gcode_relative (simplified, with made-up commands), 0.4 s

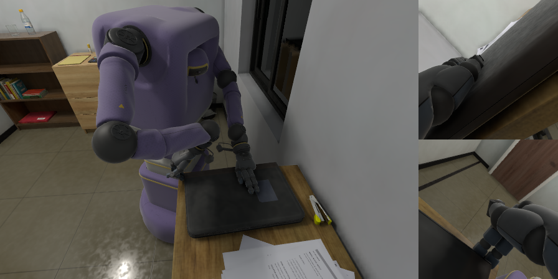R 258 -326 18, -3 -2 -100, -88 -47 3, 0, tips 44 84 67, 26 41 107, 7 41 107. L 471 -252 -25, 24 -37 -90, -52 74 -44, 25, tips 46 -89 63, 26 -130 85, 7 -130 84. Camera 551 -752 569, -31 73 -61, 93 38 -3

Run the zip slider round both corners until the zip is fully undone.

T1 G91 G1 X3.1 Y1.2 Z0.6
T1 M100 (index) 0.0 -2.4 -0.8
T1 M100 (middle) 0.0 -2.4 -0.8
T2 G91 G1 X0.0 Y0.0 Z0.0 A0.0 B0.0 C0.0 S9.6
